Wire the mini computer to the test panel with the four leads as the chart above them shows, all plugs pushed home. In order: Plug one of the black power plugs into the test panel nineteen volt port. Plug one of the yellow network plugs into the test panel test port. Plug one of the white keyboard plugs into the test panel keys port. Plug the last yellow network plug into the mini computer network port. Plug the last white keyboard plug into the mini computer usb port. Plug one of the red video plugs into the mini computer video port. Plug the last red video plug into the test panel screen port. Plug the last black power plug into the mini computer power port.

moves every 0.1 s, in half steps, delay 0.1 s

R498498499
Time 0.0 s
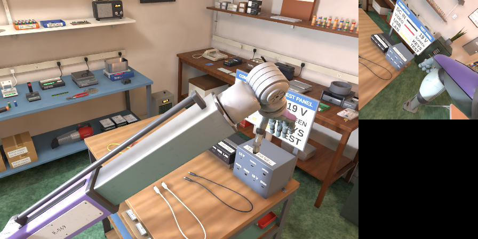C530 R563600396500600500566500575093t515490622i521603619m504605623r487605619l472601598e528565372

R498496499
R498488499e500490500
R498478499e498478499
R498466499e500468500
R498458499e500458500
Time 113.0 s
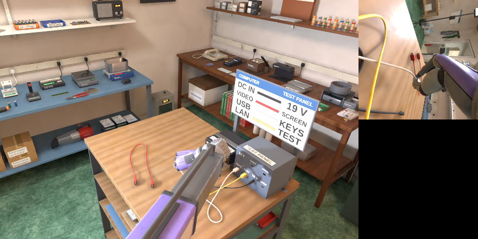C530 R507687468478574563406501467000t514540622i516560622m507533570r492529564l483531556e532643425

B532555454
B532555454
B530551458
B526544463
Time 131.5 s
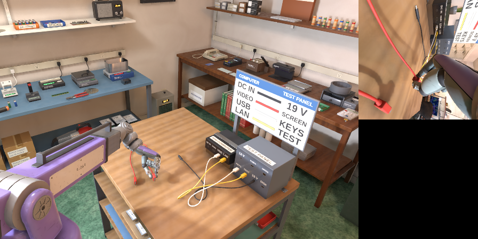C530 R479694465516567427596507527000t515540622i516561622m507533570r492528565l483531557e439649468

R540486523461462516500t503521490i503482494
R540488523461462516500t503523489i504479493
R538488522461462516500t503524488i504475491
R538488522461462516500t504526486i504472489
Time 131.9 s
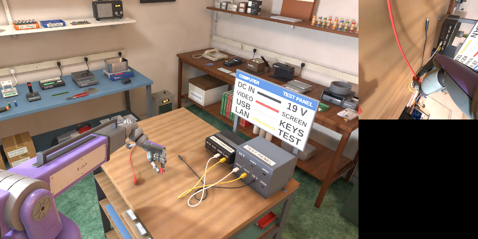C530 R487690469529549417585527545000t515542621i518562622m507533570r492528565l483531557e444649474

R536488522461462516500
R538488522461462516500t507525487
R539488521458462517500
R539490521458462517500
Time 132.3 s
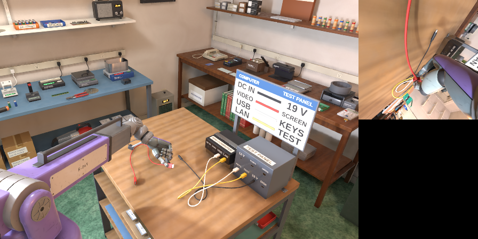C530 R495688474546529416568550554000t513542621i516561622m507533570r492528565l483531557e448650478

R537494520461460516500
R537498520461460516500
R538502518461462516500
R541506517461462516500
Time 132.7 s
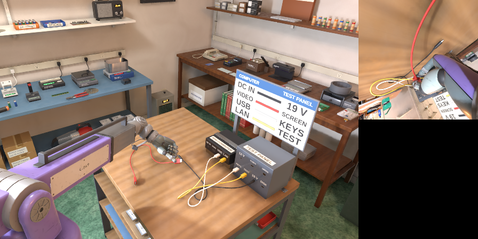C530 R503686479565513425546572552000t515541622i516561622m507533570r492528565l483531557e452651481

R541508517460462518500
R540508519460462518500
R540506519461462516500
R541506517461462516500
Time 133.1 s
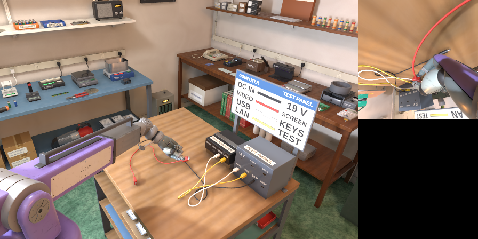C530 R512688484581503442524589539000t515541622i516561622m507533570r492528565l483531557e458654482

R541506517461462516500
R541506517463462517500
R544506520465466516500
R548506524470472514500
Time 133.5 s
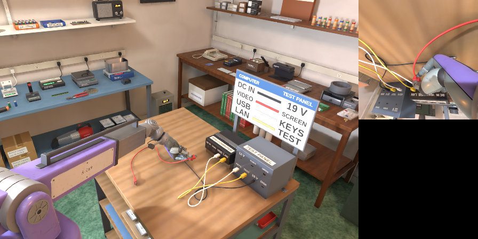C530 R520689489593500464507598517000t515541622i516561622m507533570r492528565l483531557e464655483

R552510530479480509500
R555512534487486505500
R557512535
R553510533
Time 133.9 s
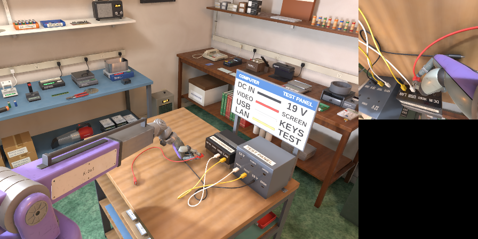C530 R531692496597501476500600504000t515541622i516561622m507533570r492528565l483531557e474657489

R543508527
R529504519t506524488i504476492
R517502511t504517492i502484495m500500499r499500498l500501500
R510500506t504512495i502489497
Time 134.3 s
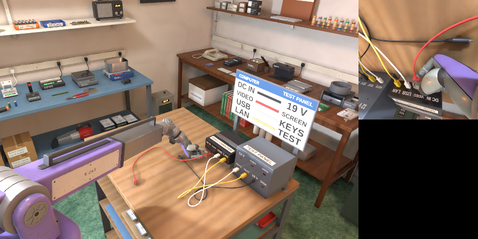C530 R539693501597501477500600504000t516541622i516561622m507533570r492528565l483531557e480658494

hold
Rt502512495
hold
hold
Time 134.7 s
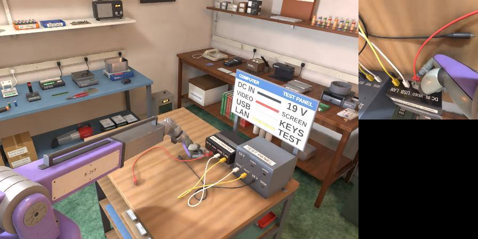C530 R540694502597501477500600504000t517541622i516562622m507533570r492528564l483531556e480658494

hold
hold
R499496497
Rt500511496i501487497
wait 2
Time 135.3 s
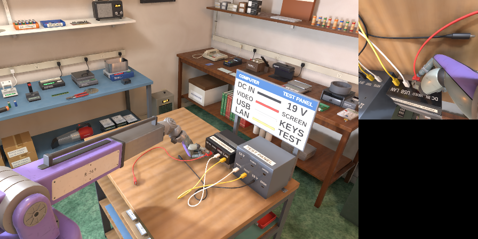C530 R540693502597501477500600504000t517540622i516561622m507533570r492528564l483531556e480658494

Rt501513495
hold
hold
R501496498497498501500
R502494501495496502500
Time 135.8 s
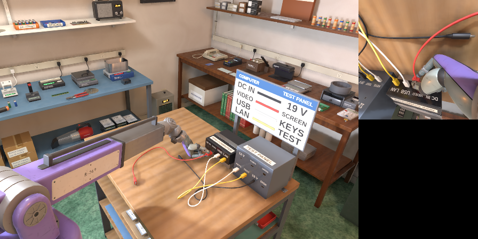C530 R540693502597501477499600503000t516540622i516561622m507533570r492528564l483531556e480658494

R502494501
R502494501497498501500
hold
hold
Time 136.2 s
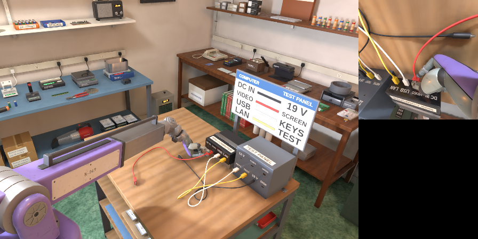C530 R540693502598502479498600501000t516540622i516561622m507533570r492528564l483531556e481658495

Rt500514494i502489497
hold
Rt500515494i502488497
R502498501t501515493
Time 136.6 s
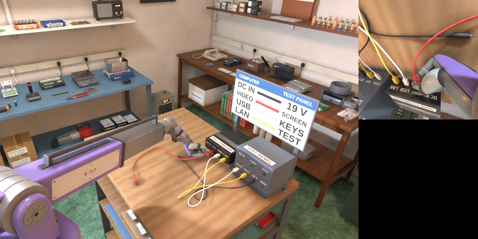C530 R540693502598502479498600501000t516540622i516561622m507533570r492528564l483531556e481658495

R504498502502498501500
R506498502i502487496
R507498503
R509498504
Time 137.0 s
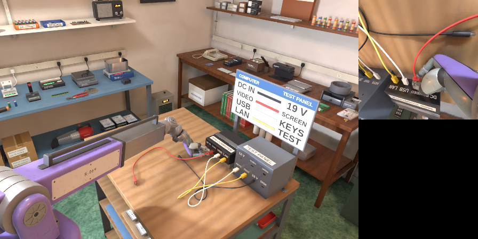C530 R541693503598502480498600501000t516541622i516561622m507533570r492528564l483531556e481657495

R509498504
R507498503t500515494i502484496
R507498503t501518492i503480494
Rt501520490i504477492
